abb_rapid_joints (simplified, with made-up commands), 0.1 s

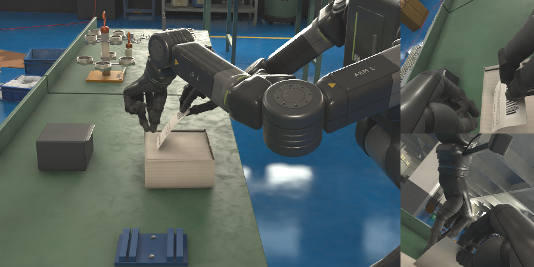R joints 45 27 -78 126 -40 -90 76, 464 -40 153, 79 0 -61, 61 0 79, 0, tips 15 39 125, 24 50 125, 7 50 126, -10 42 56, -22 42 51. L joints 74 21 -68 83 73 -65 -3, 544 -11 124, 0 0 -100, -51 86 0, 0, tips 15 -40 125, 24 -51 126, 6 -51 125, -10 -40 66, -21 -39 59. Torso joints 292. Base. Camera 552 1104 548, -10 -92 -37, -100 9 3
T_ROB_R: MoveAbsJ [44.9,26.5,-78.2,126.2,-40.4,-89.8,76.1], v10, fine, tool0;
T_ROB_R: g_MoveTo 0.0;
T_ROB_R: Set_thumb [15.4,39.1,124.5];
T_ROB_R: Set_index [24.0,50.4,125.5];
T_ROB_R: Set_middle [6.6,49.6,126.1];
T_ROB_R: Set_ring [-10.0,41.9,56.2];
T_ROB_R: Set_little [-22.0,41.9,51.1];
T_ROB_L: MoveAbsJ [74.4,21.1,-68.1,82.6,73.2,-65.4,-3.3], v10, fine, tool0;
T_ROB_L: g_MoveTo 0.0;
T_ROB_L: Set_thumb [15.3,-40.4,124.7];
T_ROB_L: Set_index [23.8,-51.1,125.6];
T_ROB_L: Set_middle [6.0,-50.7,125.4];
T_ROB_L: Set_ring [-9.6,-39.8,65.7];
T_ROB_L: Set_little [-20.9,-38.8,59.4];
Set_torso [291.6];
Set_base [0.0,0.0,0.0];

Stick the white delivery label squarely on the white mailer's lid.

T_ROB_R: MoveAbsJ [45.0,26.5,-78.2,126.1,-40.3,-89.8,76.1], v10, fine, tool0;
T_ROB_R: Set_thumb [16.4,52.1,119.8];
T_ROB_R: Set_index [21.9,45.1,123.1];
T_ROB_R: Set_middle [5.8,43.7,123.3];
T_ROB_R: Set_ring [-10.6,42.3,55.7];
T_ROB_R: Set_little [-21.6,41.8,51.1];
T_ROB_L: MoveAbsJ [74.5,20.1,-68.2,81.7,72.7,-65.1,-3.2], v60, fine, tool0;
T_ROB_L: g_MoveTo 0.1;
T_ROB_L: Set_thumb [15.8,-48.3,121.7];
T_ROB_L: Set_index [22.3,-45.9,124.1];
T_ROB_L: Set_middle [6.0,-46.6,123.3];
T_ROB_L: Set_ring [-9.6,-40.3,63.7];
T_ROB_L: Set_little [-20.9,-38.8,57.4];
Set_base [0.0,0.1,0.0];
